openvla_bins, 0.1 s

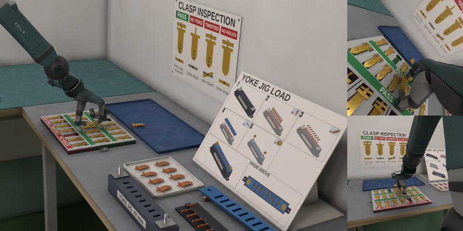R -264 33 1696, -1 96 29, 85 -15 51, 26, tips 16 19 107, 16 74 108, 6 45 64. Base. Camera 672, 6 -93 -35

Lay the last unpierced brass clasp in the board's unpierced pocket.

117 132 118 128 131 129 27 128 128 128 128 128 128 128 128 128 128 128 128
